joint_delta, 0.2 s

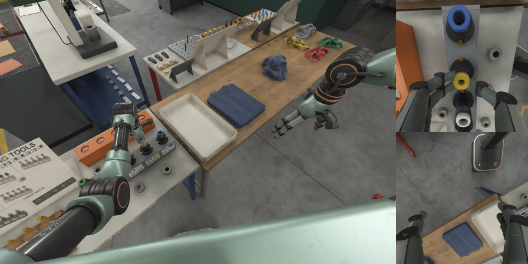R joints -17 116 123 -77 61 123, 394 -395 421, 0 0 -100, 0 100 0, 126, tips 0 -75 146, 12 74 147, -12 74 147. L joints 33 -5 60 -4 -92 29, 587 191 169, 0 0 -100, -90 -44 0, 23, tips 0 21 145, 12 -19 145, -12 -19 147. Torso joints 924. Base. Camera 125 -13 875, 56 -9 -82, -16 -99 0

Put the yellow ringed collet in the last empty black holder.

R496506498505495498500i500500500m500500500 L502500493501504500499t500501500i500499501m500499500 B500500500
